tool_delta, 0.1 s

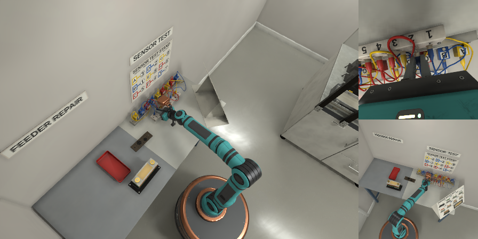R 32 1281 837, -71 49 51, -58 0 -81, 13. Camera 1339, 13 85 51, 99 -15 0

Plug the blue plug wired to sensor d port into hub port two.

R503499502500500500487
